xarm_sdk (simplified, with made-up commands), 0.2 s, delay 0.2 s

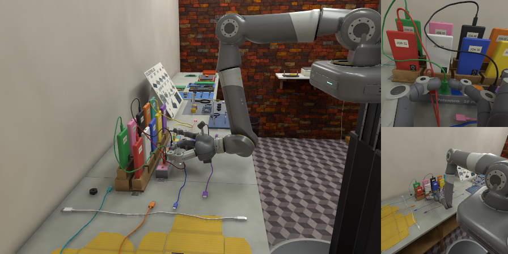R 658 -63 871, 98 -12 -15, -12 -99 3, 13, tips 0 -19 158, 30 125 157, 0 17 160, -30 124 157. Base. Camera 583 951 1338, 0 -94 -34, -100 1 -1
arm.set_servo_cartesian([658.3, -63.5, 871.3, 168.2, -81.0, 4.9])
arm.set_gripper_position(73)
arm.move_thumb(0.0, -19.4, 158.1)
arm.move_index(30.3, 124.8, 156.8)
arm.move_middle(0.0, 16.9, 160.0)
arm.move_ring(-30.3, 124.4, 157.2)
base.move(0.0, 0.0, 0.0)

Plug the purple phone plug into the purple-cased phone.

arm.set_servo_cartesian([589.7, -79.9, 883.5, 170.2, -75.6, 12.9])
arm.set_gripper_position(74)
arm.move_thumb(0.0, -19.2, 157.7)
arm.move_index(30.3, 124.9, 156.9)
arm.move_middle(0.0, 16.8, 160.5)
arm.move_ring(-30.3, 125.3, 156.3)
